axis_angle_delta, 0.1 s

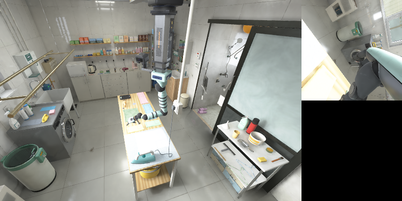R 342 168 979, 36 -35 -87, 69 73 0, 72, tips 15 -12 123, 26 105 124, 5 44 74, -11 40 66, -27 37 60. Base. Camera -545 1173 2216, 41 -73 -55, -87 -50 0

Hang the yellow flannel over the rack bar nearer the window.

position: 1.4 -0.2 -2.9; rotation: 0.00 0.00 1.00 0.5; gripper: 6.0; thumb: 0.0 1.1 0.2; index: -0.1 -0.9 0.2; middle: 0.0 -0.1 0.0; ring: 0.0 0.0 0.0; little: 0.0 0.0 0.0
base: 0.0 0.0 0.0
